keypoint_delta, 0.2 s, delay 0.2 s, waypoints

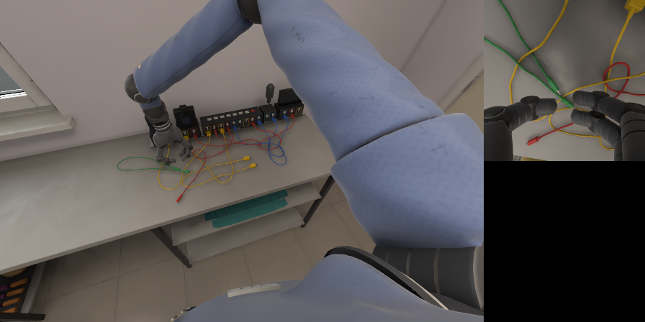R -290 643 566, 9 99 -6, 84 -4 54, 20, tips 0 -22 159, 15 21 160, -15 20 160. Base. Head -19 49. Camera 709, 0 76 66, 100 0 0

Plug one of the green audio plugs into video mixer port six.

R511515480523499498479502522t500500500i500500500m500500500 B500500500 E502500
